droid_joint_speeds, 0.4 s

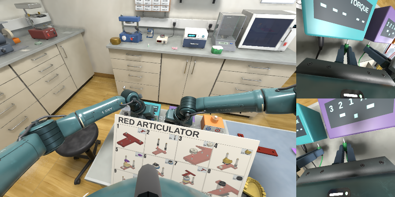R joints 85 34 -115 99 -112 51 88, 486 -121 47, 25 13 -96, -21 -96 -19, 11. L joints 56 16 -71 72 -104 65 34, 508 -21 43, 0 -47 -88, -21 -86 46, 11. Torso joints 502. Base. Head 0 42. Camera 113 0 576, 74 0 -67, 0 -100 0

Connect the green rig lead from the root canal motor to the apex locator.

[-0.01, -0.03, 0.02, -0.14, 0.10, -0.02, -0.14, 1.00, 0.04, -0.11, 0.02, -0.22, 0.05, 0.01, -0.12, 1.00, 0.000, 0.000, 0.000, 0.000, 0.00, 0.00]
